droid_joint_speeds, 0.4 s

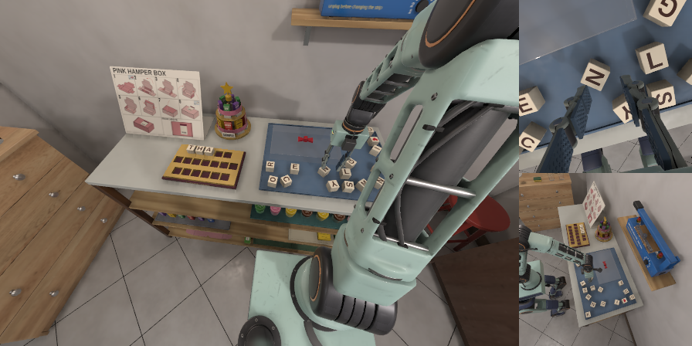R joints 7 20 -5 115 3 46 -9, 449 -84 905, 0 1 -100, -9 -100 -1, 43. Torso joints 304. Base. Camera -7 144 1431, 59 7 -81, 12 -99 0

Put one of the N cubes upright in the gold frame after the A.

[0.36, 0.13, -0.26, -0.19, 0.15, 0.07, 0.11, 0.69, 0.000, 0.000, 0.000, 0.000]
